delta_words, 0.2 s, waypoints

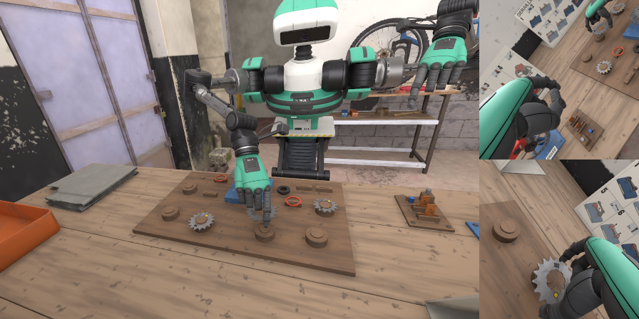R 20 344 428, 1 100 -2, 13 -2 -99, 49, tips 15 3 125, 15 90 125, 7 44 63, -10 41 57, -22 41 51. L 440 140 554, -1 100 1, 67 0 74, 0, tips 33 -78 94, 29 -110 122, 6 -40 64, -10 -38 59, -22 -37 54. Base. Camera 421, -4 43 90, 100 10 0

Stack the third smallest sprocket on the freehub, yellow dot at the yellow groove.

R left 5 up 23 away 33 cw 9 close 15t500511501i501489500m500500500r500501499l500500500 L right 0t500500500i500499500m500501500r500500501l500500500 B500500500
